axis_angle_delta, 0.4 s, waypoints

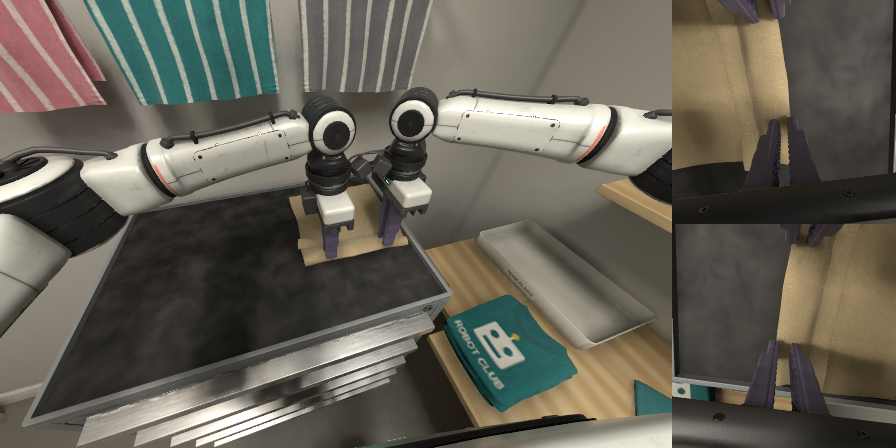R 468 -169 998, -1 0 -100, 99 15 -1, 14. L 449 -40 998, 0 1 -100, -99 -14 0, 10. Base. Head -8 45. Camera 150 -11 1374, 70 -10 -71, -14 -99 0

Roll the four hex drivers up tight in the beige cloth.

right position: 0.0 0.0 0.0; gripper: 0.9
left position: 0.0 0.0 0.0; gripper: 0.9
base: 0.0 0.0 0.0
head: 0.0 -0.2
